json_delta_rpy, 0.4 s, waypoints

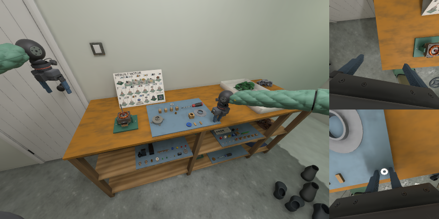R 777 -343 871, 0 0 -100, 32 -95 0, 27. L 656 651 1149, 0 0 -100, 0 -100 0, 110. Camera 148 9 1460, 78 6 -63, 7 -100 0

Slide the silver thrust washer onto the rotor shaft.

{"right": {"position": {"x": 0.0, "y": -0.1, "z": -2.1}, "rotation": {"roll": 0.0, "pitch": 0.1, "yaw": 0.0}, "grip": 0.22}, "left": {"position": {"x": 0.1, "y": 0.1, "z": -0.2}}}
